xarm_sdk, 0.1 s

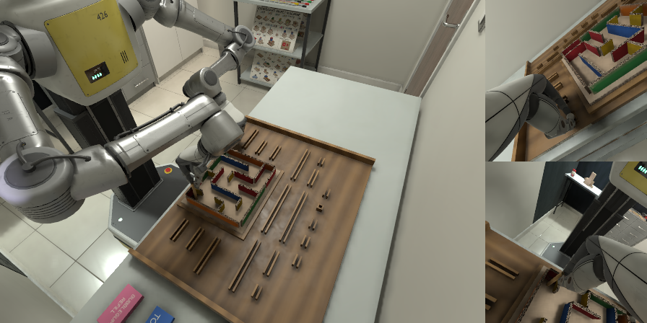R 500 -118 86, 6 -11 -99, -100 -1 -6, 0, tips 17 44 134, 18 57 136, 7 49 68, -11 47 60. L 474 137 30, 0 0 -100, -100 0 0, 2, tips 16 -37 134, 17 -63 135, 7 -48 69, -11 -45 61. Base. Camera 865 -427 698, -35 55 -76, 86 50 -3
right.set_servo_cartesian([499.7, -117.7, 86.0, -176.3, -6.4, -89.8])
right.set_gripper_position(0)
right.move_thumb(17.4, 44.0, 134.4)
right.move_index(17.8, 56.6, 135.5)
right.move_middle(7.2, 48.5, 67.8)
right.move_ring(-10.9, 46.9, 60.3)
left.set_servo_cartesian([474.0, 137.4, 29.7, 179.9, -0.1, -89.8])
left.set_gripper_position(18)
left.move_thumb(16.3, -36.9, 133.8)
left.move_index(17.4, -62.9, 134.8)
left.move_middle(7.0, -47.6, 69.5)
left.move_ring(-10.9, -45.2, 61.2)
base.move(0.0, 0.0, 0.0)

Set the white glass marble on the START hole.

right.set_servo_cartesian([503.2, -120.2, 84.7, -179.0, -3.9, -89.6])
right.set_gripper_position(1)
right.move_thumb(14.4, 53.5, 130.4)
right.move_index(19.8, 46.1, 131.5)
right.move_middle(7.2, 48.3, 67.6)
right.move_ring(-10.9, 47.0, 60.3)
left.set_servo_cartesian([474.0, 137.6, 29.6, 179.9, -0.1, -89.8])
left.set_gripper_position(0)
left.move_thumb(17.3, -45.4, 131.8)
left.move_index(18.3, -55.5, 132.8)
left.move_middle(7.0, -48.5, 68.0)
left.move_ring(-10.9, -46.0, 60.8)
base.move(-0.1, 0.1, 0.0)
